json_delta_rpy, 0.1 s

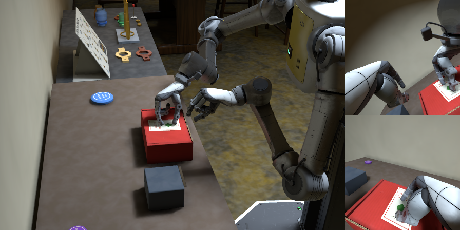R 555 -4 95, -4 43 -90, 99 14 2, 17, tips 15 28 134, 16 74 135, 7 47 80, -11 44 71. L 472 108 188, 64 8 -76, -76 -9 -65, 6, tips 16 -35 134, 17 -66 135, 7 -47 80, -11 -43 71. Base. Camera 586 1376 948, -3 -86 -51, -100 3 1

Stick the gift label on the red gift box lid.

{"right": {"position": {"x": 0.0, "y": -0.5, "z": 3.0}, "grip": 0.18, "thumb": {"thumb_x": -0.5, "thumb_y": -1.6, "thumb_z": -0.2}, "index": {"index_x": -0.3, "index_y": 2.0, "index_z": 0.0}}, "left": {"position": {"x": -0.4, "y": 2.1, "z": 1.3}, "grip": 0.07, "thumb": {"thumb_x": -0.4, "thumb_y": 2.0, "thumb_z": 0.0}, "index": {"index_x": -0.4, "index_y": -2.6, "index_z": 0.0}}}
